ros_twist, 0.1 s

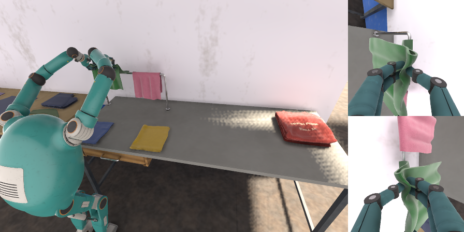R 698 -97 1248, 77 0 -64, -64 0 -77, 2, tips 0 -11 143, 12 9 146, -12 8 146. L 700 72 1246, 76 1 -65, 65 1 76, 1, tips 0 8 143, 12 -10 146, -12 -10 146. Base. Camera -526 -918 1683, 80 24 -55, 25 -97 -6

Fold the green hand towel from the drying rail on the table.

right_twist: {linear: {x: -0.106, y: -0.005, z: 0.022}, angular: {x: 0.01, y: 0.37, z: 0.08}}
right_gripper: {position: 0.000}
right_thumb: {thumb_x: 0.000, thumb_y: 0.000, thumb_z: 0.000}
right_index: {index_x: 0.000, index_y: 0.000, index_z: 0.000}
right_middle: {middle_x: 0.000, middle_y: 0.000, middle_z: 0.000}
left_twist: {linear: {x: -0.113, y: -0.011, z: 0.025}, angular: {x: 0.00, y: 0.37, z: 0.03}}
left_gripper: {position: 0.000}
left_thumb: {thumb_x: 0.000, thumb_y: 0.000, thumb_z: 0.000}
left_index: {index_x: 0.000, index_y: 0.000, index_z: 0.000}
left_middle: {middle_x: 0.000, middle_y: 0.000, middle_z: 0.000}
cmd_vel: {linear: {x: 0.000, y: 0.000}, angular: {z: 0.00}}
